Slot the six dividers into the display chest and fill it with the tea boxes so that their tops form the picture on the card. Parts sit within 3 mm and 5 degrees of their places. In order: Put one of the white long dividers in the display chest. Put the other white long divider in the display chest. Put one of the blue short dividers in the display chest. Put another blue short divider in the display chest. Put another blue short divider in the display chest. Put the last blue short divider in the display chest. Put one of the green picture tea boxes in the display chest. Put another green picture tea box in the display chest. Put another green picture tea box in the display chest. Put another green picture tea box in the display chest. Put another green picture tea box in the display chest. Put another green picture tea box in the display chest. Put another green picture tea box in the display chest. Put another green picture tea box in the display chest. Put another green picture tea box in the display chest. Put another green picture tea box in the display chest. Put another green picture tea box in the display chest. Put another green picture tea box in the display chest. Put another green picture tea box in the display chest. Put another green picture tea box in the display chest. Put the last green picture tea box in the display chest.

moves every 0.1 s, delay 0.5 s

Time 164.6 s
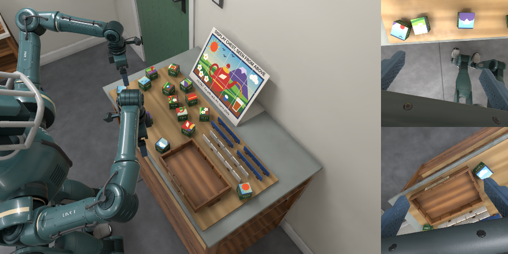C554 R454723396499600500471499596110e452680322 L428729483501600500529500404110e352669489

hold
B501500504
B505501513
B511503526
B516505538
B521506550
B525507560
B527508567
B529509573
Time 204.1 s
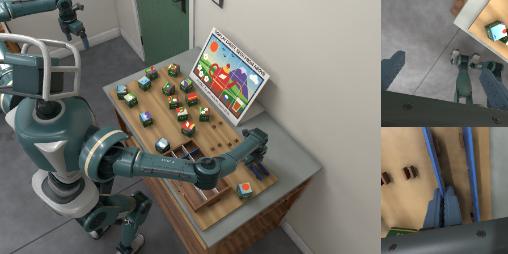C554 R561797413499600500583501556003e510720363 L368729534501600501581500442110e305668493

R460475488500531500500
R451488486500538500500
R447497485501542500500
R445502485501544500500
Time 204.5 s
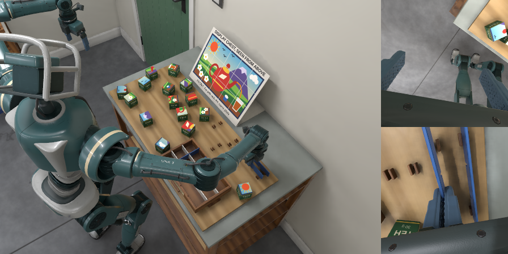C554 R561789413500600500584500554003e510717360 L368729534501600500581500442110e305668493

R446504485501543501500
R445507485501543501500
R446509485501543501500
R452510486501538501500
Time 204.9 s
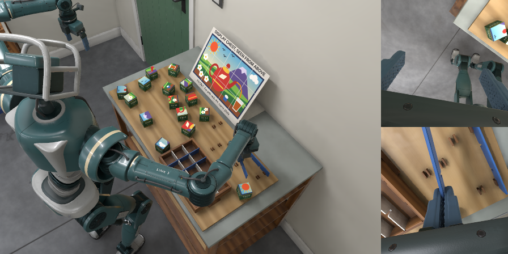C554 R546777408501600501599499516003e505714344 L368729534501600500581500442110e305668493

R460509489501531501500e486503483 Le500500500
R474507493501521501500
R487504497501511500500
hold
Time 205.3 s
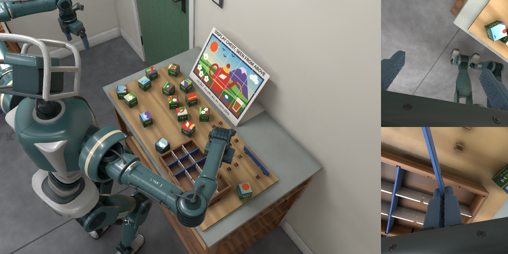C554 R523778402503600502588498453003e497715330 L368729534501600500581500442110e305668493

hold
R500500500
hold
R500501500
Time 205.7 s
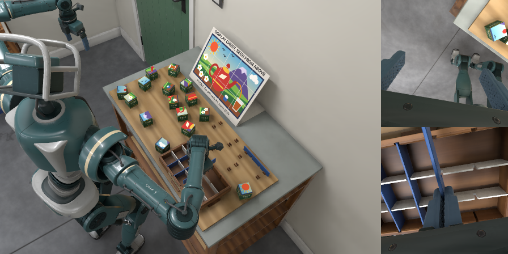C554 R506782397503600502558500419003e491715322 L368729534501600501581500442110e305668493

R500503500
R501505500
R501505500
R500505500501501499500
R500505500
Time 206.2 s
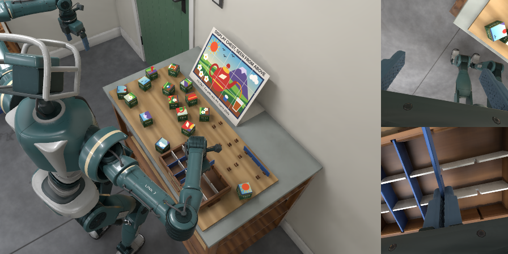C554 R505782397503600502556500417003e491715322 L368729534501600501581500442110e305668493

R500504500
R499503499
R498502498
R499503499499500502500
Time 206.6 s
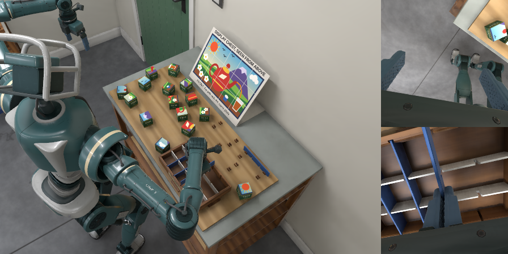C554 R505784397503600502556500417003e491715322 L368729534501600501581500442110e305668493

R500504500498500503500
R501507501498500503500
R501509501498500502500
R501511500
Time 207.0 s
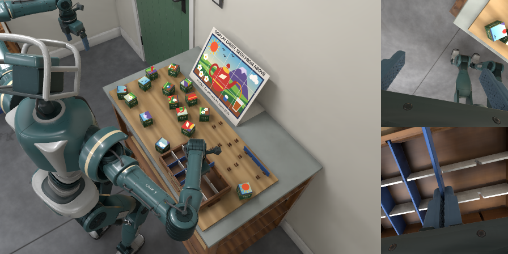C554 R505786396504600503555500416003e491715322 L368729534501600501581500442110e305668493

R500512500
R500512500
R500511500
R500507500
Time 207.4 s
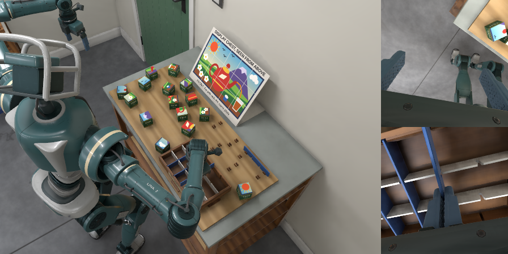C554 R505788396500600501555500416003e492715323 L368729534501600501581500442110e305668493

R500504500
hold
hold
R500501500500499500517
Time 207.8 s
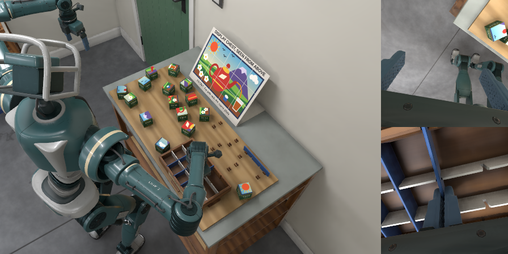C554 R505793396500600500555500416003e494715325 L368729534501600501581500442110e305668493

hold
hold
hold
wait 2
R500499500
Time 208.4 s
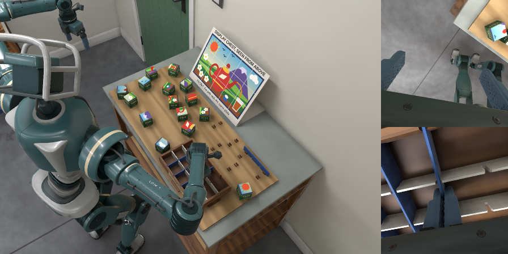C554 R505795396500600500555500417003e494715326 L368729534501600501581500442110e305668493

R500492500
R500484500
R501477500
R503475501500499500500
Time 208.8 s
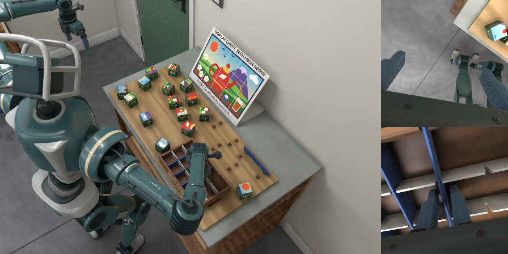C554 R505795396500600500556500417020e495715326 L368729534501600501581500442110e305668493

R511482504500492500500
R523492508500484500500
R538498513500474501500
R550500517500465501500
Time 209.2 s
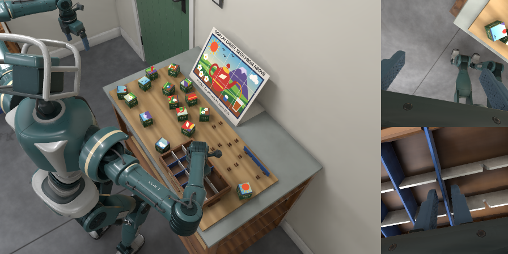C554 R505792396500600500556500417020e494715325 L368729534501600501581500442110e305668493

R556500518500461500500
R558500519500460499500
R558501519500460499500e519498537
R557501519501460499500e518497540
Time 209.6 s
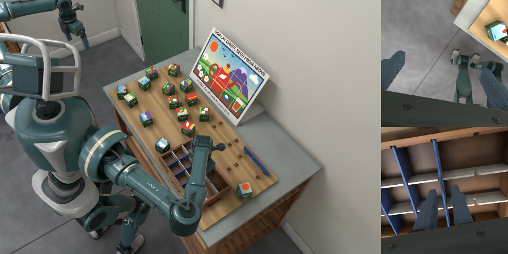C554 R510784398500600500565500424020e494715326 L368729534501600501581500442110e305668493

R558503519501459499500e516499544
R556505518500461499500e514503551
R550506516500465499500
R541507513500472499500
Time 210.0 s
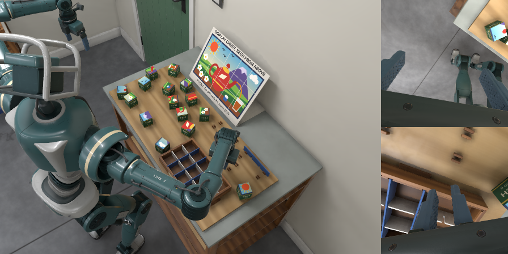C554 R533784406499600500595501470020e503715339 L368729534501600501581500442110e305668493

R526505508500482499500
R513503504500490499500
R505502501
R502501500
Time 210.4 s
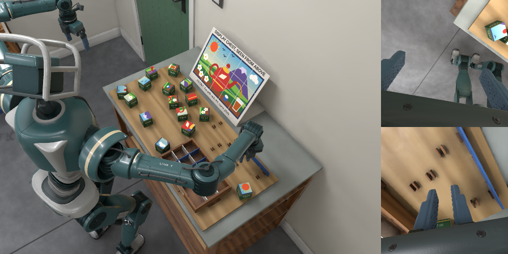C554 R557785414499600500596501528020e509715358 L368729534501600501581500442110e305669493

hold
hold
R501507500
R501515500
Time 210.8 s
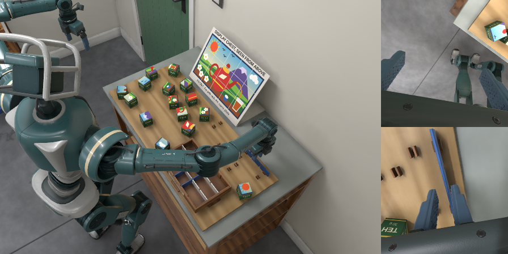C554 R569787418499600500584501555020e511718373 L368729534501600501581500442110e305668493

R500519500
R500519500
R501513500
R500508500500500500480
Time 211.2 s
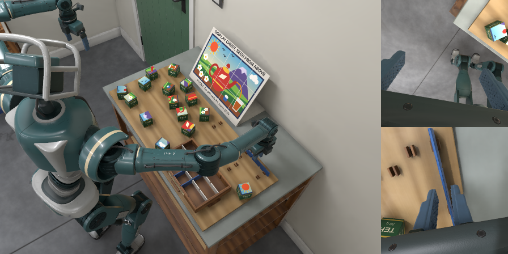C554 R570788418500600500583500555020e511718374 L368729534501600501581500442110e305668493

hold
R500501500
hold
hold
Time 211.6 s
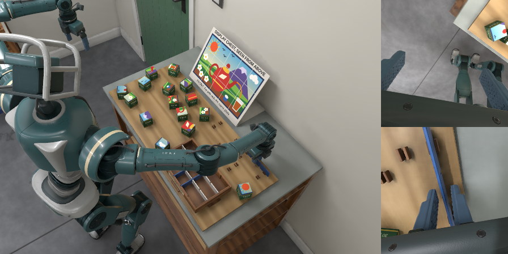C554 R570796418499600500583500555020e511721376 L368729534501600501581500442110e305668493

hold
R500499500
R500492500
R499482499
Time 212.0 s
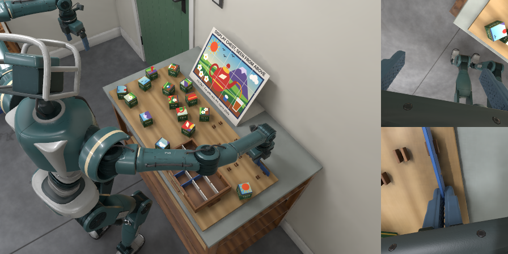C554 R570797418499600500583500555004e510722377 L368729534501600501581500442110e305668493

R495468497500503500500
R489460494500508500500
R476466486500519500500
R463479478500529500500
R454491473501536500500
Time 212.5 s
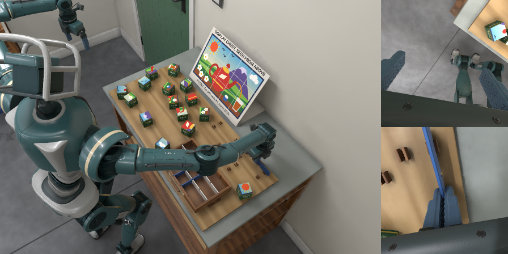C554 R570795418500600500583500555003e511722376 L368729534501600500581500442110e305668493

R449498471501540500500
R446501469501543500500
R445502469501543501500
R445504469502543501500
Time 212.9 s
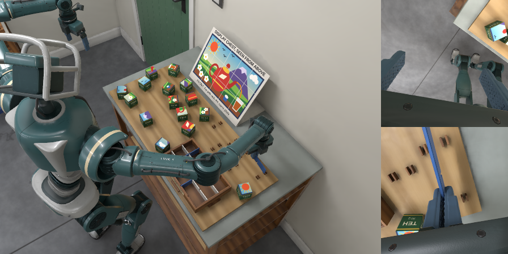C554 R562780414501600500593499537003e510714364 L368729534501600500581500442110e305668493

R446506469502543501500e467505457
R451507472501539501500e469506465
R458508477501533501500e472505471
R471507484501523501500
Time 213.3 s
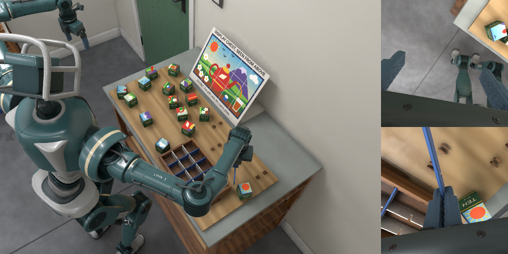C554 R540779401502600501598498478003e503714339 L368729534501600500581500442110e305668493

R484505491500512501500
R494502496500505501500
hold
hold
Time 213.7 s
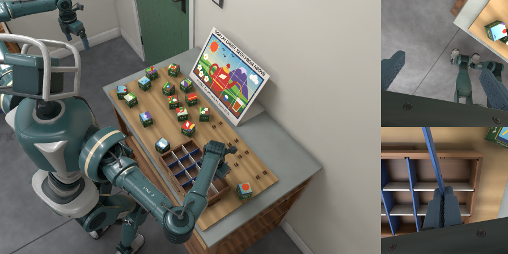C554 R519781389503600502569499427003e489716320 L368729534501600501581500442110e305669493

hold
R500503501
R500505500500500499500
R500505500
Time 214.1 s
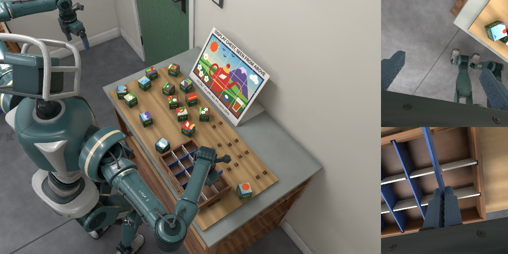C554 R512782385503600502555501417003e483717315 L368729534501600500581500442110e305668493

R500505500
R500505500
R500504500500500499500
R499503499
R498502499500500500500
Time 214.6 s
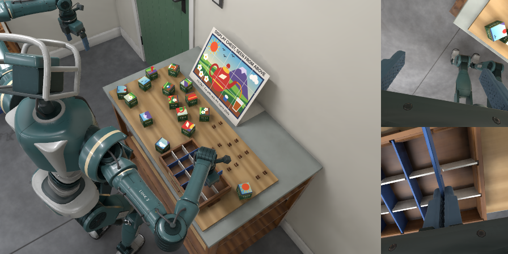C554 R513783385503600502555500417003e483716315 L368729534501600501581500442110e305668493

R499503499499500502500
R500505500498500503500
R501507500498500503500
R501508501499500502500
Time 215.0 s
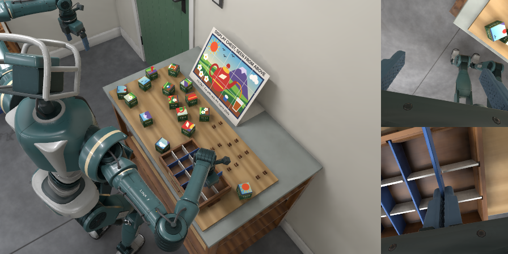C554 R513785385504600502555500417003e484716315 L368729534501600501581500442110e305668493

R501510501
R500513500
R500513500500500500500
R501510500
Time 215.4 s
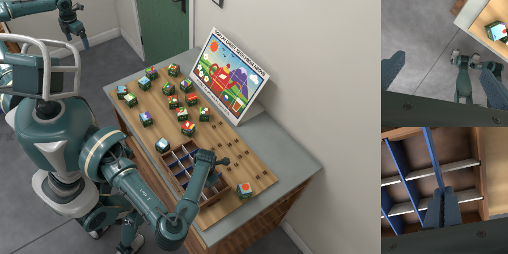C554 R512787385502600501555500417003e484716316 L368729534501600501581500442110e305668493

R500507500
R500504500
R500502500
hold
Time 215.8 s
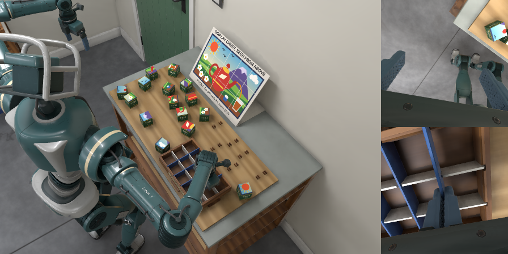C554 R512792385500600500555500417003e486716317 L368729534501600501581500442110e305668493

hold
R500500500
hold
hold
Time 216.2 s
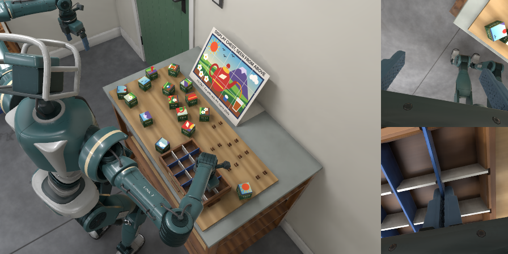C554 R512794385500600500555500417003e487716318 L368729534501600501581500442110e305668493

hold
R500500500500500500517
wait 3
R500497500
R500491500
R500481500
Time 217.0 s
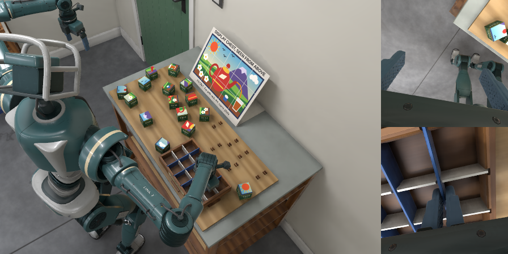C554 R512795385500600500555500417011e487716318 L368729534501600501581500442110e305668493

R500468501
R496464505500500500540
R488474514499500500540
R480487526499501501540
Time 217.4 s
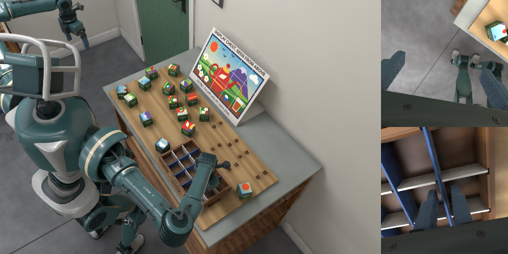C554 R512794385500600500555500417020e487715318 L368729534501600501581500442110e305668493

R471496539
R464499546500501500500
R462500548
R462500549500501500500
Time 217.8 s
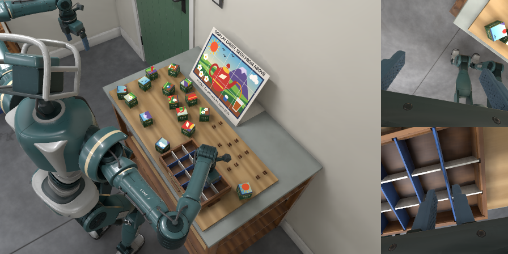C554 R511781386500600500555500417028e485715316 L368729534501600501581500442110e305668493

R462500549500502500500e530496559 Le500500500
R463500549e525494564
R463499550501501500500
R462500549
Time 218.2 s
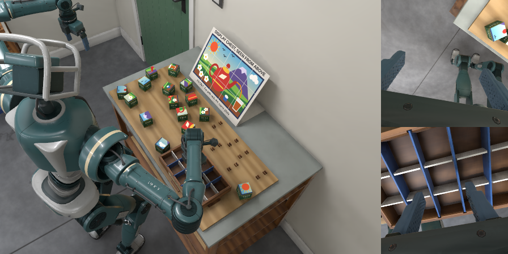C554 R498779403500600500554500416063e495715327 L368729534501600501581500442110e305668493

R461500549501502501500
R462500549501502500500
R462501549e491499569
R462502549500501500500e486499565
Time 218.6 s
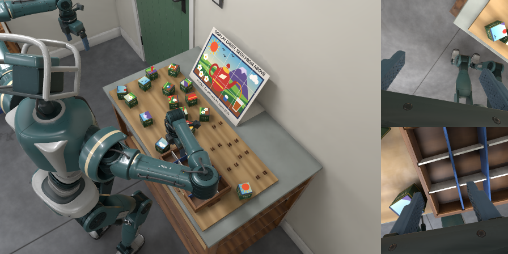C554 R481779425500600499553499415064e508713352 L368729534501600501581500442110e305668493

R463504549e480502562
R464506546501501500500e476504555
R469507541501501500500
R476506532
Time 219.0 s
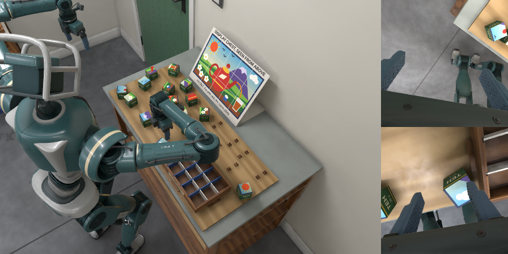C554 R465779446500600500551500414064e510713383 L368729534501600501581500442110e305668493

R486504520
R494503509
hold
R500500501
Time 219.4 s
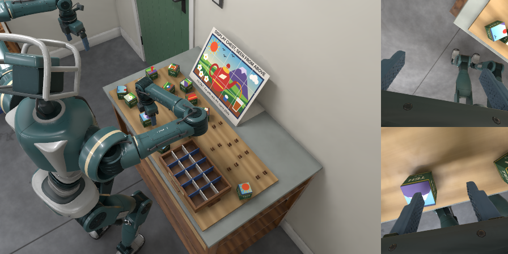C554 R448781466500600499549499413064e502714411 L368729534501600501581500442110e305668493

hold
hold
R500506499500501500500
R500512498
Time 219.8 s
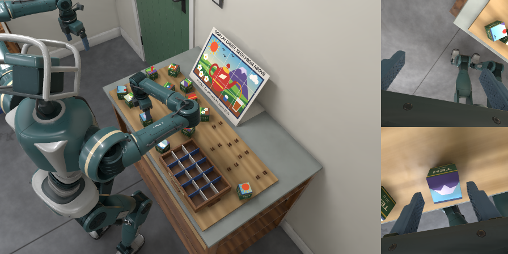C554 R443783474500600499549500413064e495716421 L368729534501600501581500442110e305669493

R500515499
R500515500
R500511500
R500506500500500500480
hold
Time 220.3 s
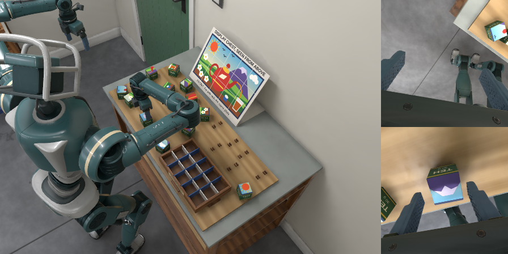C554 R443784474500600500548500413064e495716421 L368729534501600501581500442110e305669493

R500501500
hold
R500499499
R501492499500499500500
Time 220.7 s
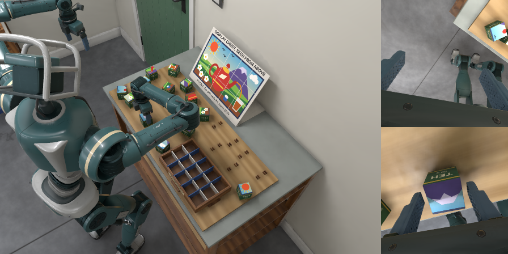C554 R443789473500600500548500412062e495719421 L368729534501600501581500442110e305669493

R503481498500497500496
R510466491500488500500
R518456482500477499500
R527463472499467499500
R534476466498459498500
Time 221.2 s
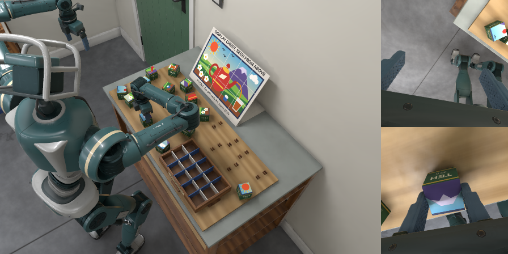C554 R443790473500600500548500413047e495720421 L368729534501600501581500442110e305669493

R537490463498456498500
R537497463497455498500
R537500463497455498500e514497451
R537500464497454499500
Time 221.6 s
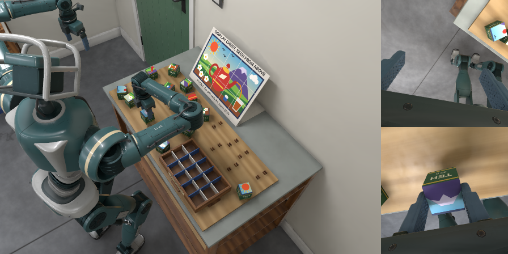C554 R447777469500600500563500423047e499713415 L368729534501600500581500442110e305669493

R536500464497454499500
R536501463496455498500
R537500463496455498500
R537500464495454498500
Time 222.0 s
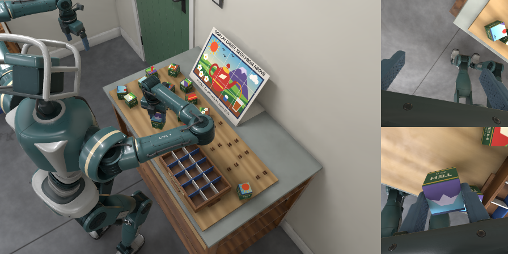C554 R462770454504600500597496476047e508709396 L368729534501600500581499442110e305669493

R536500464495454499500
R536500464495455499500
R537500464495455499500
R536501464494455499500
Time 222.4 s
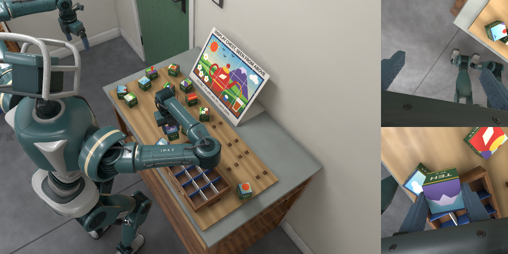C554 R478770438506600499591495542047e511710373 L368729534501600500581500442110e305668493

R536503464494455498500
R535505465494456498500
R533507468494460499500
R527507473494466499500e486505479
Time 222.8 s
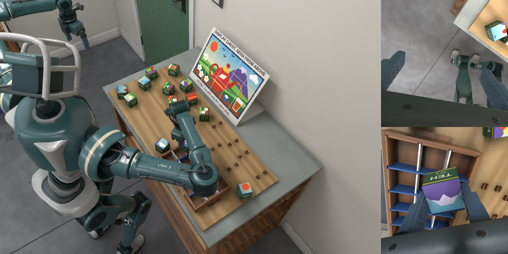C554 R495770423509600498544497590047e507712350 L368729534501600500581499442110e305668493

R518505482496477499500e490505487
R509503491498488500500e494503494
R503501497499495500500
hold
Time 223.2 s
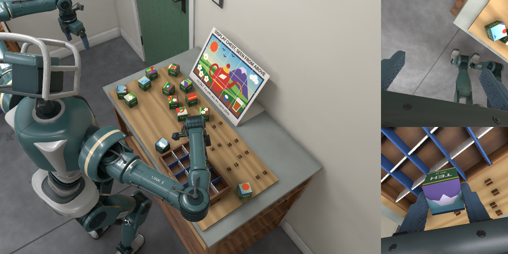C554 R510772407513599498479505598047e499713333 L368729534501600500581499442110e305668493

hold
R501506500
R501511500
R501512500
